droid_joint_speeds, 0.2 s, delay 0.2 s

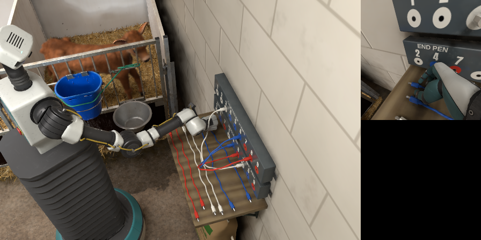R joints 38 15 57 39 -50 17, 672 -284 50, 22 59 -78, 94 -35 0, 10, tips 15 29 124, 15 64 125, 6 43 75, -10 40 66, -22 39 60. Torso joints 427. Base. Camera -127 -1137 1350, 40 54 -74, 76 -64 -5

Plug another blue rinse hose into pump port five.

[0.27, -0.06, -0.64, 0.17, 0.29, -0.35, 0.89, 0.000, 0.000, 0.000, 0.000, 0.000, 0.000, 0.000, 0.000, 0.000, 0.000, 0.000, 0.000, 0.000, 0.000, 0.000, 0.000, 0.000, 0.000, 0.00]
